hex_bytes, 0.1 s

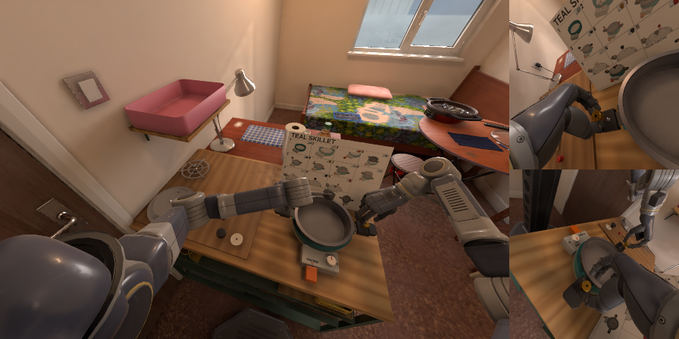R 403 543 307, 0 100 0, -99 0 -11, 40, tips 15 19 124, 24 74 125, 6 75 125, -10 40 66, -21 39 60. L 122 549 387, -3 100 1, -4 1 -100, 17, tips 16 -28 125, 24 -60 125, 6 -60 125, -10 -42 56, -22 -42 50. Base. Camera 675, 0 69 72, 100 0 0

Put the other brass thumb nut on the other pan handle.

80080080080080080094B80080080080080080080080080080080080080080080081C8038128097E1803FAB800800800800800800800800800800800800800800800800800800
